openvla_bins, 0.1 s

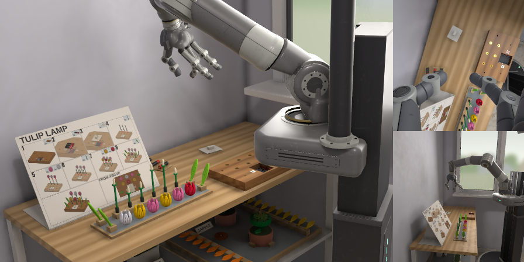R -42 -210 1935, 22 80 56, 84 13 -53, 39, tips 0 -32 176, 30 123 159, 0 30 178, -30 123 159. Base. Camera 1608, -6 -94 -33

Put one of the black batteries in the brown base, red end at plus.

128 134 130 128 128 128 67 128 128 128 128 128 128 128 128 128 128 128 128 128 128 128
